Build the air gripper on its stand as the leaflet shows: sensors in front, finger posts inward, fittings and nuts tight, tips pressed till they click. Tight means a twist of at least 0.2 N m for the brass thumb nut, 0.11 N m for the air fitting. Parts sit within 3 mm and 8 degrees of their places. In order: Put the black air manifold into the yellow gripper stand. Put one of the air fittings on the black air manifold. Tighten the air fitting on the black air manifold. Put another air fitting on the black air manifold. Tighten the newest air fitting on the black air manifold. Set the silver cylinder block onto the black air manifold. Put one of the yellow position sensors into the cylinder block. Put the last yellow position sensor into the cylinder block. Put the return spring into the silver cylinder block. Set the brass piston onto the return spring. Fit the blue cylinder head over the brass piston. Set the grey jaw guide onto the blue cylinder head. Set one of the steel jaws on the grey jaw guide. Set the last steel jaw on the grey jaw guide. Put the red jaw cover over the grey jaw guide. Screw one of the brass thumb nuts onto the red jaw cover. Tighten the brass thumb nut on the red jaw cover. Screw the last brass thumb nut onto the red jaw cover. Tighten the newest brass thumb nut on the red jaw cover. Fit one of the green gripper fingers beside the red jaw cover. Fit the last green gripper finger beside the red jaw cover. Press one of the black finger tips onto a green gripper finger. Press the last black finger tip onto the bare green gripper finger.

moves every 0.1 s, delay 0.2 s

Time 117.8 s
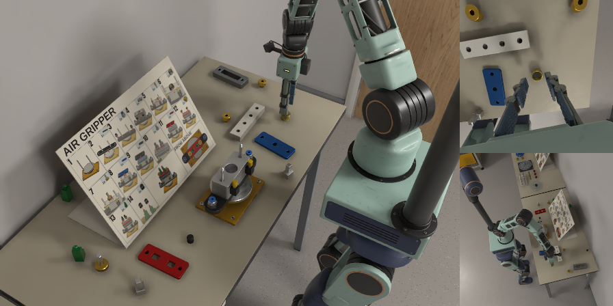C546 R543745539501600499540501591043e550600495

hold
hold
R500510501
R500518501
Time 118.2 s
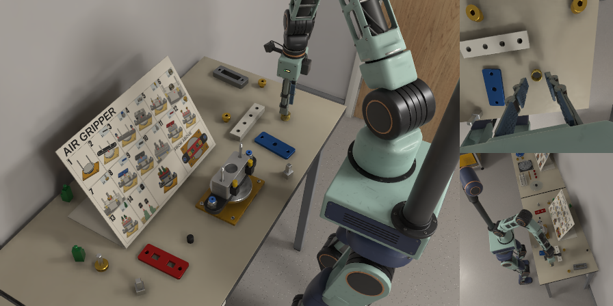C546 R543745538500600499540501592043e551599495

R500517500
R500510500
hold
hold
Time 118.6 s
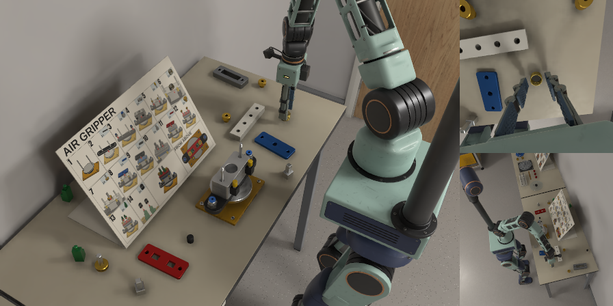C546 R543751539500600499540501592043e550603498

hold
R500500500500500500480
Re494501498
hold
hold
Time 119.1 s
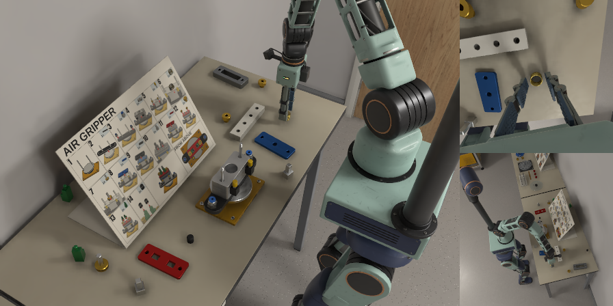C546 R543751539500600499540501592042e550604499

hold
hold
R500498499500500499493
R498490497500499499504
